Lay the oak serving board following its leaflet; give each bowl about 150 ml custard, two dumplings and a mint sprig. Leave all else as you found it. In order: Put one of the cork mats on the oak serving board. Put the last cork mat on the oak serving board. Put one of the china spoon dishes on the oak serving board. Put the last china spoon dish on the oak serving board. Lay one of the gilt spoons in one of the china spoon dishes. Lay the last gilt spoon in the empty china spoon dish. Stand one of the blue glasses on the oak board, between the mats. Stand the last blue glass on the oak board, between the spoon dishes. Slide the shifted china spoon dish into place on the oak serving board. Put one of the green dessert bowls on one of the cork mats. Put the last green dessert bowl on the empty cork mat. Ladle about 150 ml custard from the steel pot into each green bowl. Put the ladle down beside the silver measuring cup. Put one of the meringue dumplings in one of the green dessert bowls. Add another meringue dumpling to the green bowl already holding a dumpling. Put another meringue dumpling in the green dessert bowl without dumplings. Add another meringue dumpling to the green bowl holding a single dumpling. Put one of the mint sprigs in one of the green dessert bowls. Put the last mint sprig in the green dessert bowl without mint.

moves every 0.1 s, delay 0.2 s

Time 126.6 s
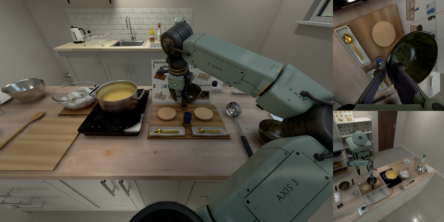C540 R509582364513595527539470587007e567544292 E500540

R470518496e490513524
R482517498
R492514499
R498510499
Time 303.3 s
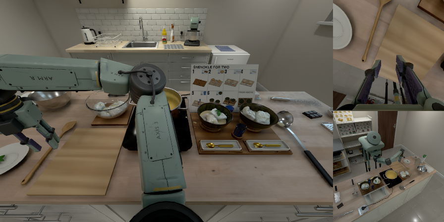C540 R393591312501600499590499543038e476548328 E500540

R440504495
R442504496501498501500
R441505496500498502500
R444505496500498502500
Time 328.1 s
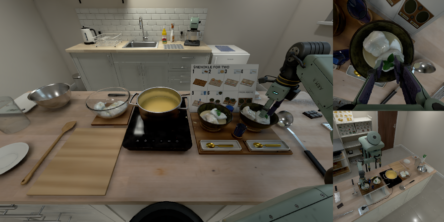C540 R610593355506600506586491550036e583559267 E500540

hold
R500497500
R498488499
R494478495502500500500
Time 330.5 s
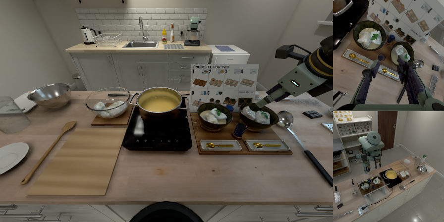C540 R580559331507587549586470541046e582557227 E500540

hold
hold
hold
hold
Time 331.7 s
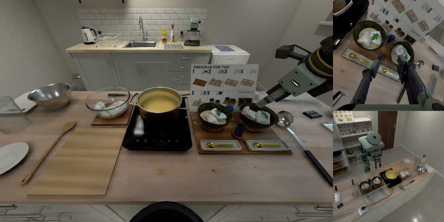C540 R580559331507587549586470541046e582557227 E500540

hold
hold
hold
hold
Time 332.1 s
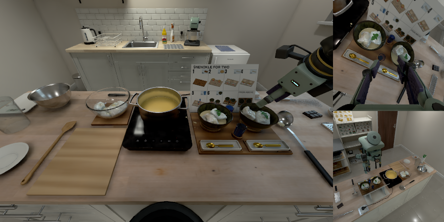C540 R580559331507587549586470541046e582557227 E500540

hold
hold
hold
hold
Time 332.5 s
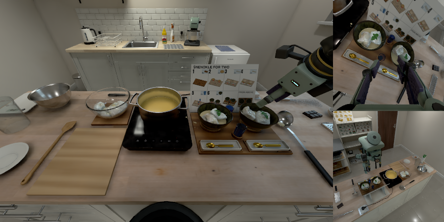C540 R580559331507587549586470541046e582557227 E500540

hold
hold
hold
hold
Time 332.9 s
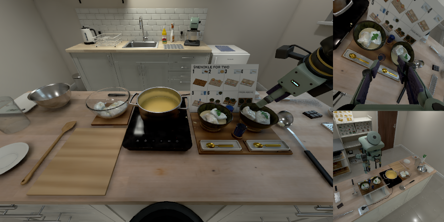C540 R580559331507587549586470541046e582557227 E500540

hold
hold
hold
hold
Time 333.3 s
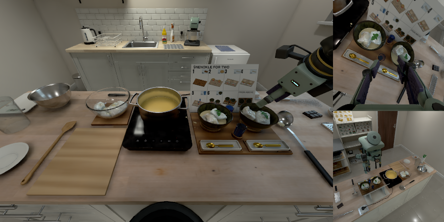C540 R580559331507587549586470541046e582557227 E500540

hold
hold
hold
hold
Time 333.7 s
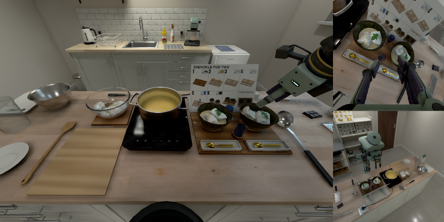C540 R580559331507587549586470541046e582557227 E500540

done
